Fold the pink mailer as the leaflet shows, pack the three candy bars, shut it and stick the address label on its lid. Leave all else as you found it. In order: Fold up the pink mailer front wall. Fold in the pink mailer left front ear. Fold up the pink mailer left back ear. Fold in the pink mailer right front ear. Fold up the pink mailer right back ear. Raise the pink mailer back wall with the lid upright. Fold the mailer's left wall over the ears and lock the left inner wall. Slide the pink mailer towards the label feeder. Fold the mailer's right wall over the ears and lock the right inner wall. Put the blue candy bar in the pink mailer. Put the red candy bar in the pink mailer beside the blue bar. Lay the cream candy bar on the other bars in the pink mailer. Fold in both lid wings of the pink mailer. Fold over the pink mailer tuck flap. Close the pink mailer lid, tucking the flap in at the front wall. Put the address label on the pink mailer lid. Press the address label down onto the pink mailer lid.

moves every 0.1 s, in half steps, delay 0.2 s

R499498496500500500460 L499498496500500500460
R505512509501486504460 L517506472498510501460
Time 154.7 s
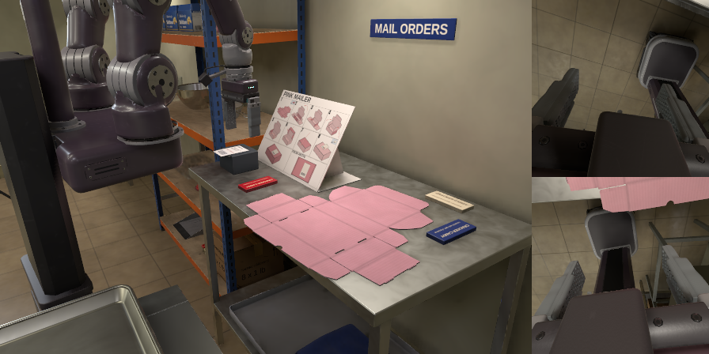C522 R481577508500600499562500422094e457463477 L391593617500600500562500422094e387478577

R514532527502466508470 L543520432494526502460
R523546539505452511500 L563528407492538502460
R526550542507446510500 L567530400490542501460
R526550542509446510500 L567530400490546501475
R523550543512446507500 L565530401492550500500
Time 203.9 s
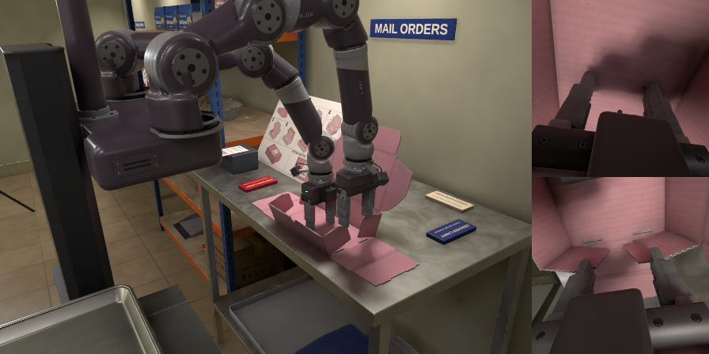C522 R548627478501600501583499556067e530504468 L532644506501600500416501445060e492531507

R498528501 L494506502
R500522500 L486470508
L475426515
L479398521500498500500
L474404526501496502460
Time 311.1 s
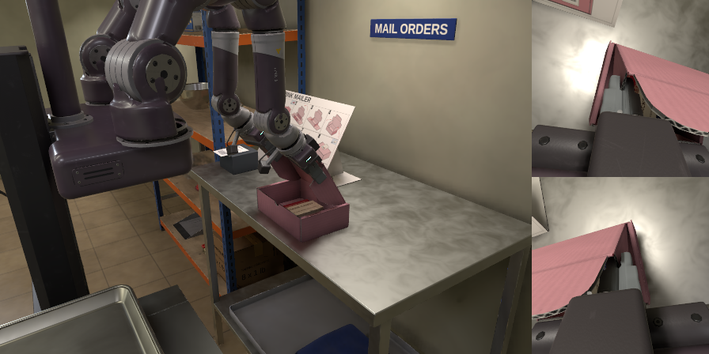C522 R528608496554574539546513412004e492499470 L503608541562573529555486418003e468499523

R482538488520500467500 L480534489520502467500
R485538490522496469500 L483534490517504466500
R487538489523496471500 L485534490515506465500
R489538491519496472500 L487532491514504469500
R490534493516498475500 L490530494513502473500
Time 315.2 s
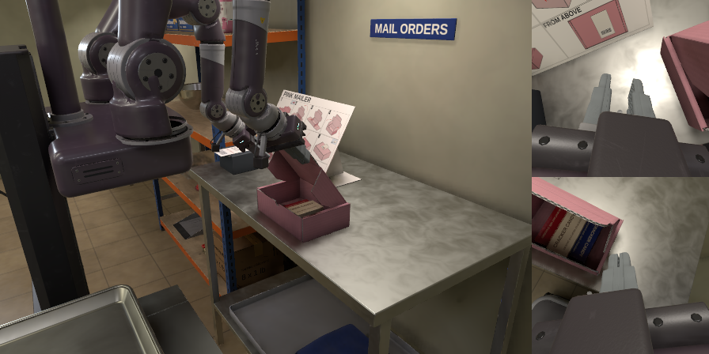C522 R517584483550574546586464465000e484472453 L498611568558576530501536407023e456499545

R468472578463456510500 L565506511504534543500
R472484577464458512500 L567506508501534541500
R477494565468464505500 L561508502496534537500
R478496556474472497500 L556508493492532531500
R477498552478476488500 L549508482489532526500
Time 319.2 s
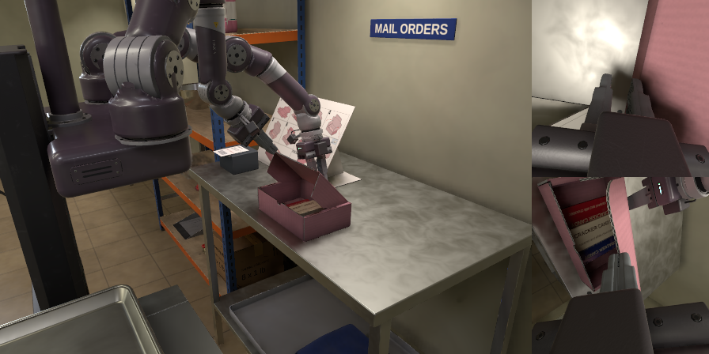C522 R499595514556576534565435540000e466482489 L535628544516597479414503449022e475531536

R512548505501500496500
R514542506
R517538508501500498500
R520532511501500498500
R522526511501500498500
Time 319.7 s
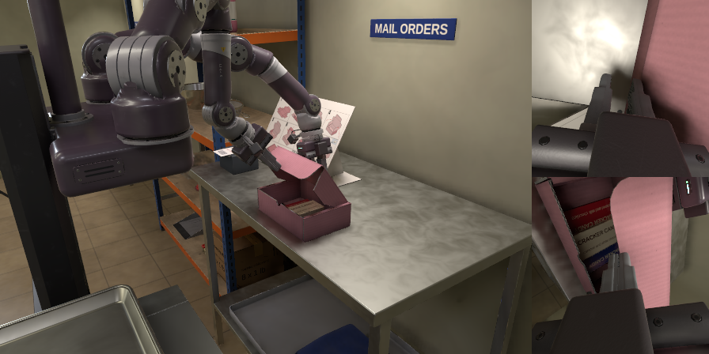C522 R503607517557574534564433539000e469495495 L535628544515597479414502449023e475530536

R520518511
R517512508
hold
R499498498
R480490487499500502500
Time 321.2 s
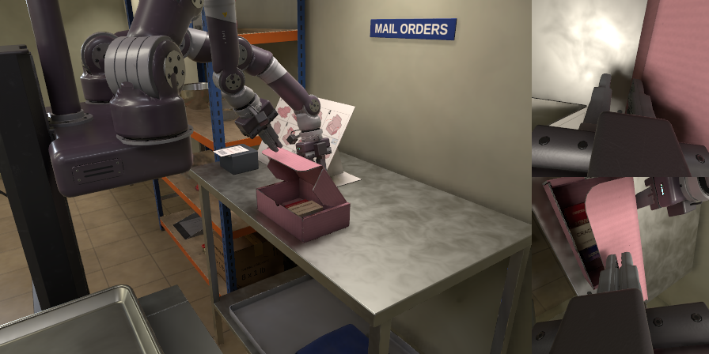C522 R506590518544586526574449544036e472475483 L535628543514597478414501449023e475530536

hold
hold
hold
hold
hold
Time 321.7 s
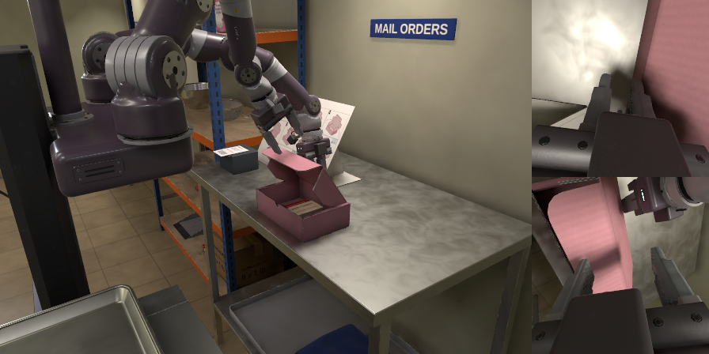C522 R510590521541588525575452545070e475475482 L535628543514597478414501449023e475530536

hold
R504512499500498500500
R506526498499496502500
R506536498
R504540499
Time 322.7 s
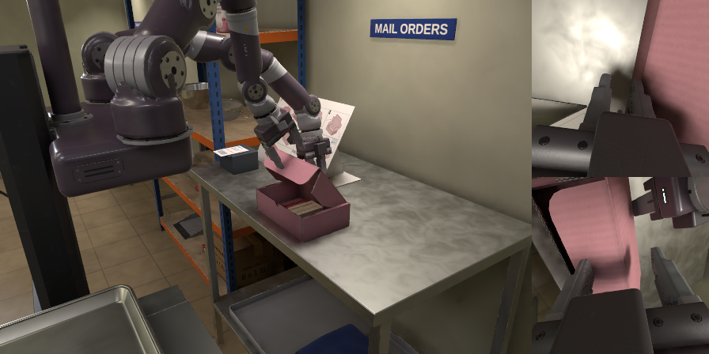C522 R512603522539589524575454547062e479485488 L535628543514597478414501449023e475530536

R492520494504500493495
R487522491505500488500
R484528488508500485500
R482534488510500485500
R482536488510500485500
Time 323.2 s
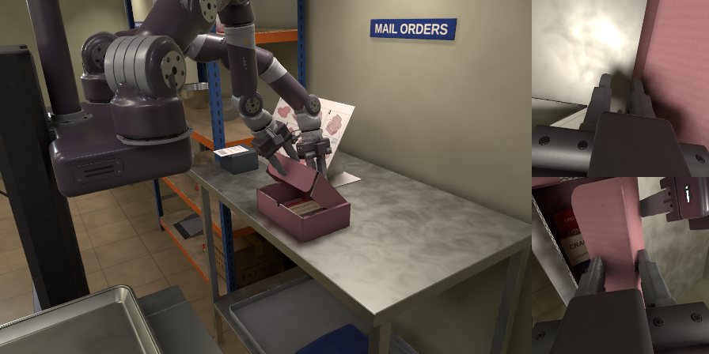C522 R510609520546584528571446545042e478492492 L535628543514597478414501449023e475530536

R485536490508500485500
R487536491509500487503
R490532494506500490500
R495528495504500493500
R495524495
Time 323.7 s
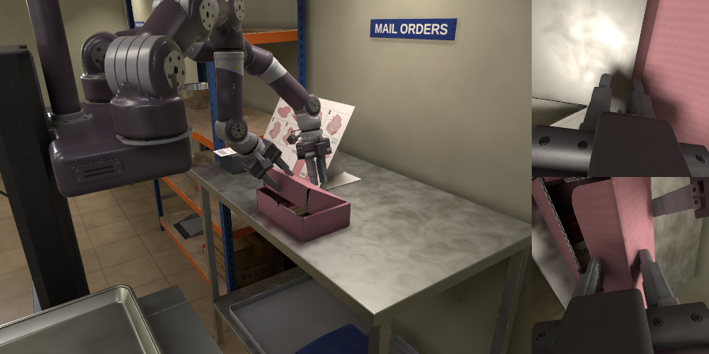C522 R506619518555576534564435540046e473505497 L535628543514597478414501449023e475530536

R496520495
R499512496
hold
R502502499
hold
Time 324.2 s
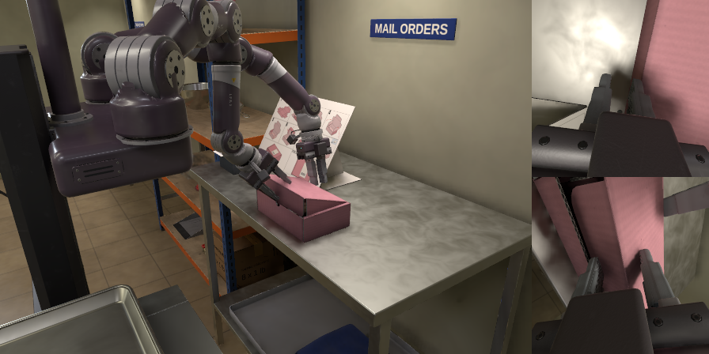C522 R505623517557575535563433540046e472510499 L535628543514597478414501449023e475530536

R500500500499500502505 L498494501
R498502499491500513500 L494470508
R493504496484500525500 L488444516500500500487
R485506492480500533500 L483434519
R483508490480500533509 L475438524504502501500
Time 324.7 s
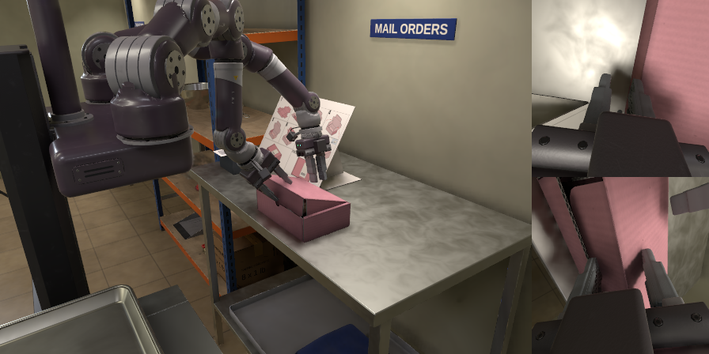C522 R505623517550581530569442543052e475507498 L534623545514597478414501448010e475524537

R482512488481500530500 L455452540517506501500
R484512488484500525511 L435464558529510500500
R484512488487500520500 L423472565534512497500
R489512491492500515504e509502495 L418474569534512495500e469428515
R492518494 L414478572533514493500
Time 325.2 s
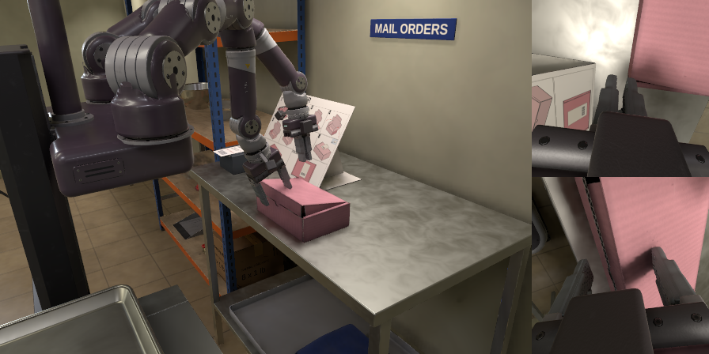C522 R501626515528595517580468550072e480503495 L521612558515599494412511454010e469505540

R495522495 L413482574531514491500
R497520497 L408490572528514488500
R497514497 L409496567526512489500
R499510498 L422500553520508490500
R499508498 L439500542512504492500
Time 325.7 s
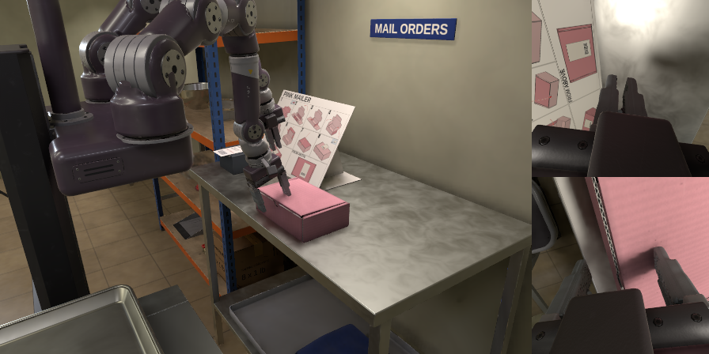C522 R500631514525596515581471551077e481507495 L498608577525595518409530470010e457492547

R499506498 L449500539511504495500
R499504498 L452502534511502495500
R499504496499500502500 L453502534508500492500
L453504532506500490500
L453504532505498488500
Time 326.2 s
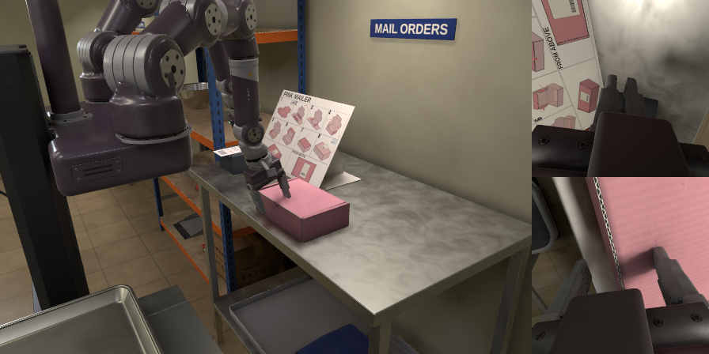C522 R500632514525596515581471550077e481508496 L484609587532591526411538476010e448492554

R499498498 L451502533505498488500
R499470498 L435504543503494482500
R501440498501502502460 L420506554503492472500
R507444496505510505460 L415504553503490466500
R513466494511522509460 L419504552505488465500
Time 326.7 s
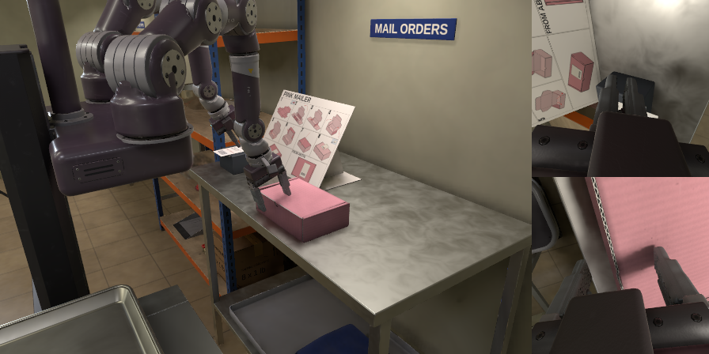C522 R500626514524596515582472550068e480502494 L468611598545584530419553475010e434495566

R521484494514530513462 L427504550505488465500
R526490495515530515500 L434504546505488465500
R526492495513530515500 L437502543507490467500
R524492495511532516500 L440502538510492468500
R524490495508534514500 L460502522507494479500
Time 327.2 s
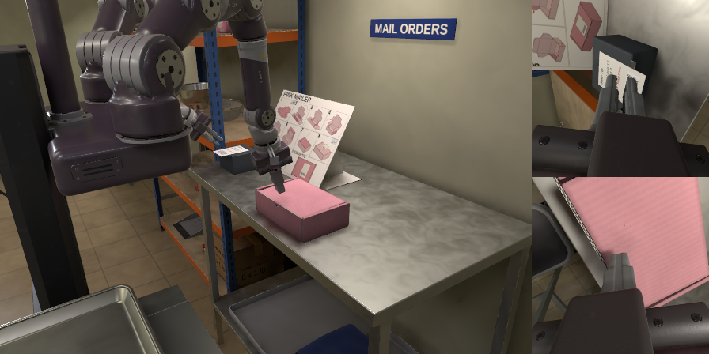C522 R505621514518596520594477526000e486498487 L449613612566565539442576471010e409507578

R526488495503534512500 L485500506
R529490494499534513500
R532490495497534513500
R532490495495534512500
R531490493495534512500
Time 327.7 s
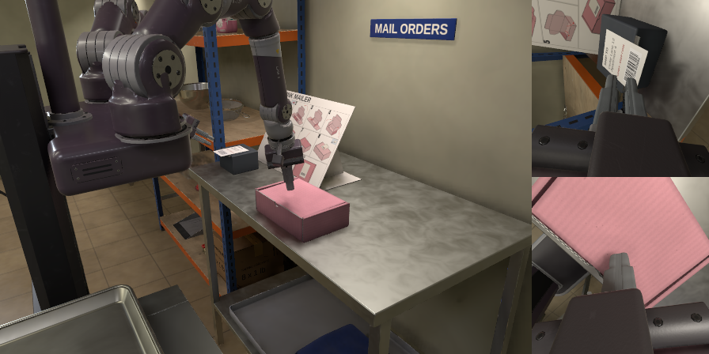C522 R512619514512598517599489495000e491498483 L444613615570557542450582471010e402512580

R529492492495534512500
R527490494497534511500
R527490494499534513500
R526490495502532514500
R526490495505530517500
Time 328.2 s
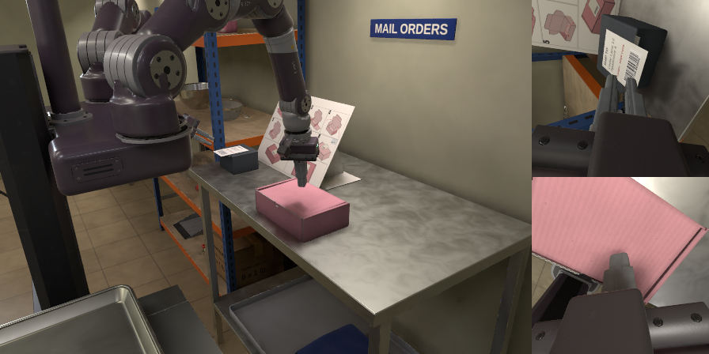C522 R520617513505599511593499464000e496498481 L444613615570557542450582471010e402512579

R526490495505530517500
R524492497507532517500
R524492495507530519500
R524492495510528520500
R524492495510528520500
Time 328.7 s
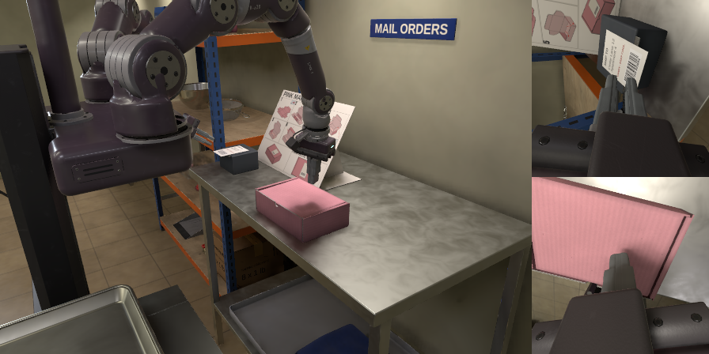C522 R527615512493599515578515439000e503500476 L444613615570557542450582471010e402512579

R524492495512528520500
R524490495514528519500
R521492494514528519500
R522492496514524519500
R513494496510514512500
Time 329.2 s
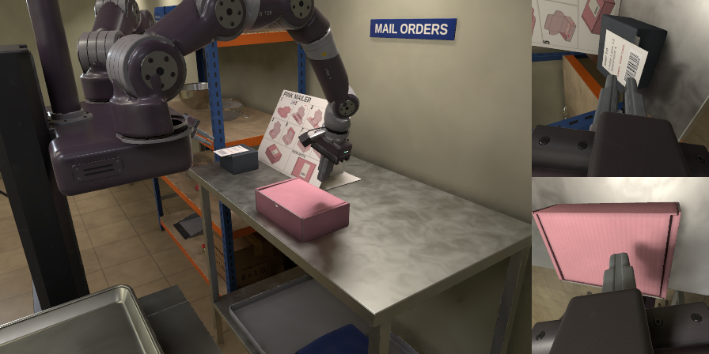C522 R533613512481594529555535424000e510504470 L444613615570558542450582471010e402512580

R505498496504506505500
hold
hold
hold
hold
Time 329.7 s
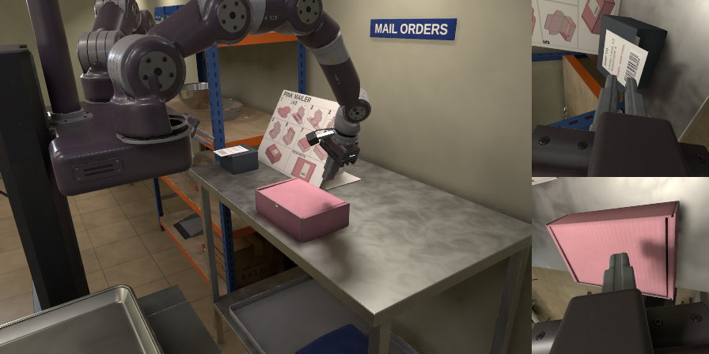C522 R535612512478591534548541422000e512506468 L444613615570557542450582471010e402512580

R499498496 L498512499507500488520
L497526503514500475500
L495534504519500470500
L495534504519500470500
L498532501517500470500
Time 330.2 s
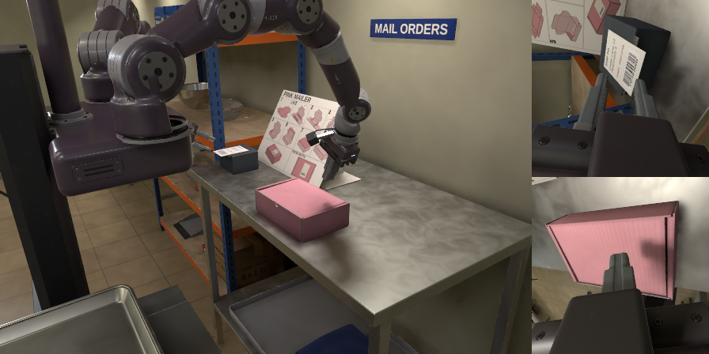C522 R535612512478591534548541422000e512505468 L443618616577544546462590479030e398525581

L502526501517498472500
L514518506513498480500
L525514514509500487500
L532510516506500492500
L530508517504498493500
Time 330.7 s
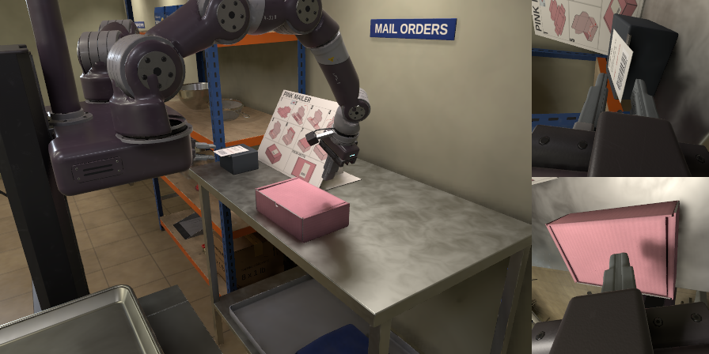C522 R535612512478591534548541422000e512505467 L446625618584521549481598490030e397545579

L517504510
hold
L499496496
L499496496500500500496
hold
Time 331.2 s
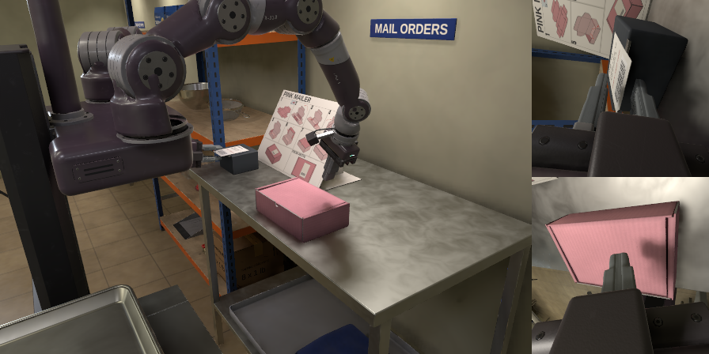C522 R535612512478591534548541422000e512505468 L450626621585517550485598492030e401549578

L499498498500500500496
hold
L499498498500500500496
hold
L499498496502500499496
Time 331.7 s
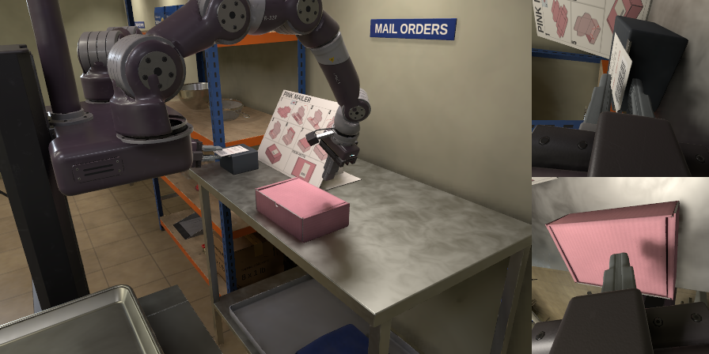C522 R535612512478591534548541422000e512505468 L451626621585517550485598491019e401549578

hold
L499496498500500500496
L499496498
L499498498500500500497
L499498496
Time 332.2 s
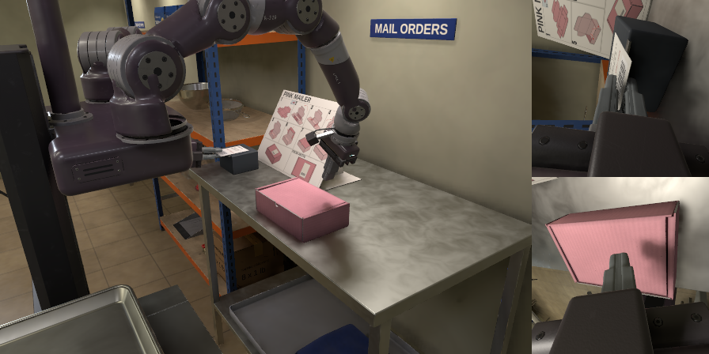C522 R535612512478591534548541422000e512505468 L451626621585517550485598492011e401549578

L499496498500500500497
hold
hold
hold
L498488499
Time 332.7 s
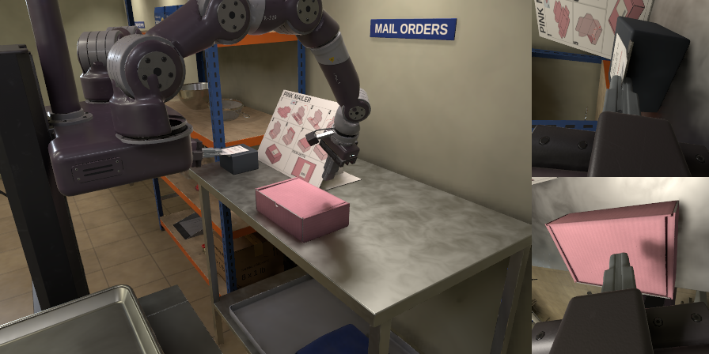C522 R535612512478591534548541422000e512505468 L451626621585517550485599492000e401549578

L498474499
L499462498501500502500
L499458496
L499450496
L499440496
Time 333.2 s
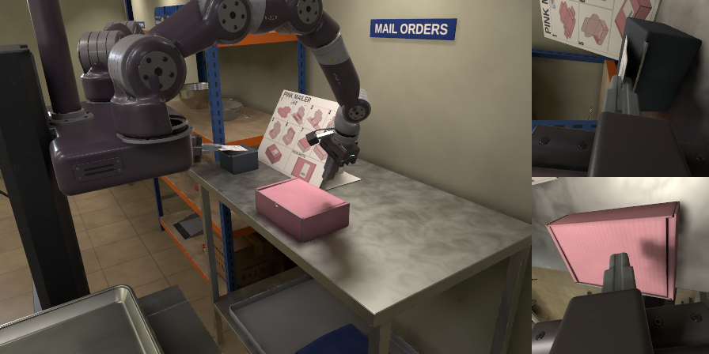C522 R535612512478591534548541422000e512505468 L450620621585518550484598492000e401542580

L501436498
L501440498
L501462498
L499484498
hold
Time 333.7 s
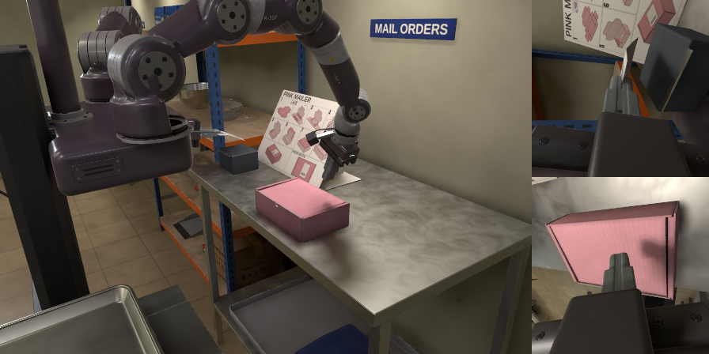C522 R535612512478591534548541422000e512505468 L451606621585518550484598492000e401528580

hold
L522500461500500500500
L544500421499500502500
L554500404499498502500
L554500404499500502500
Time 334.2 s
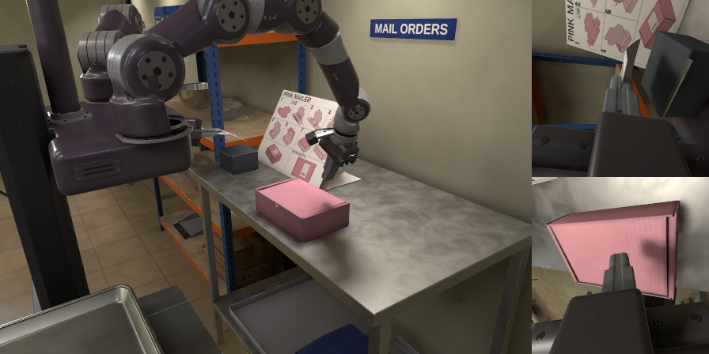C522 R535612512478591534548541422000e512505467 L455606613584519550484598491000e405527579

L554502404499500502500
L553500406499500502500
L553502406499500502500
L553502406
L554502406499500502500e610514442
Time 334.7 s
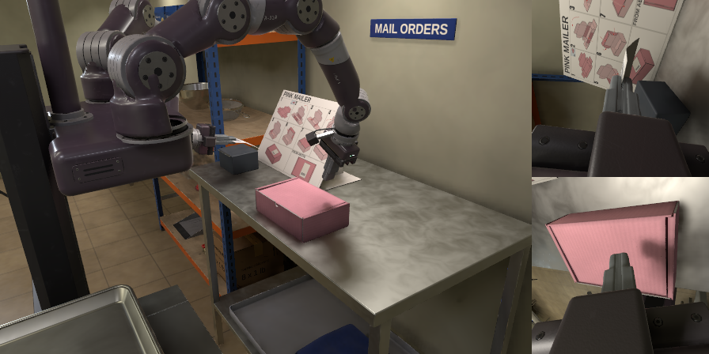C522 R535612512478591534548541422000e512505468 L470607589583522551481598489000e426527571

L554500406
L553500406499500502500
L552502404
L553500406499498502500
L552502404
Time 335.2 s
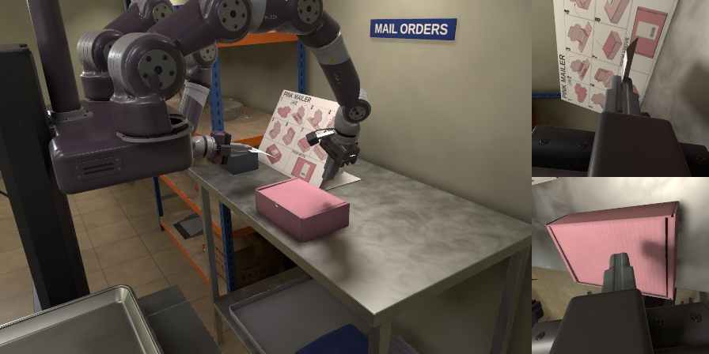C522 R535613512478591534548541422000e512505468 L485608564583524550479597488000e455530549

L553502406499500502500
L553500406499500502500
L553500406499498502500
L553500406499498502500
L553502408497500503500
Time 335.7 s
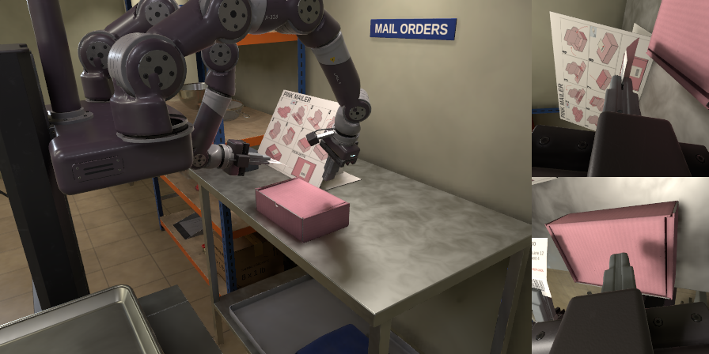C522 R535612512477591534548541422000e512505468 L500609539582527551477596485000e470527510

L553502408497500505500
L551502409
L548500414499500502500
L528500446
L509498481
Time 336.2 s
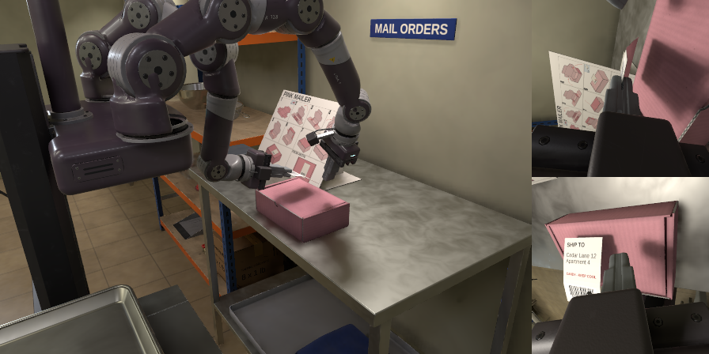C522 R535612512477591534548541422000e512505468 L514609515580530551475595483000e469524484

L498498501
hold
hold
hold
L496498501
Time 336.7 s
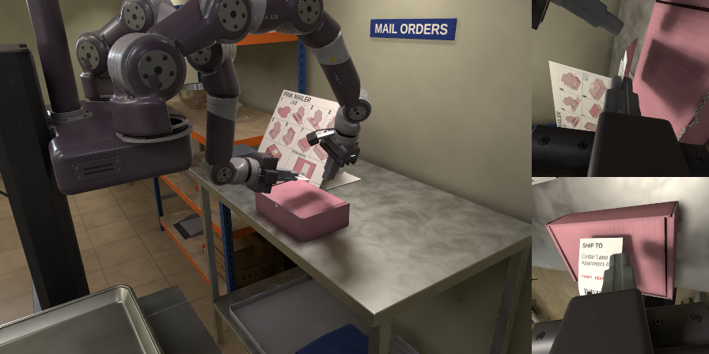C522 R535613512478591534548541422000e512505468 L515609512580531551474595483000e468523482

L497498503
hold
hold
hold
R475518530 L496524499
R456538558499498498500 L493548498
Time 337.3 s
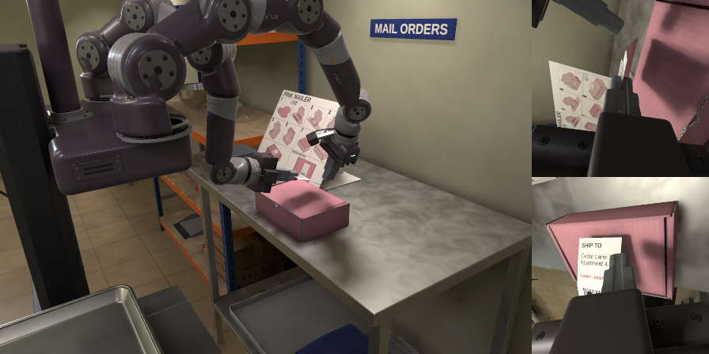C522 R535612512478591534548541422000e512505468 L515609513581531551474595483000e469523482

R456558558 L488552495
R469562544 L483544492
R481548522 L485536492
R491526507502500499500 L490530494
R498514501 L495516495
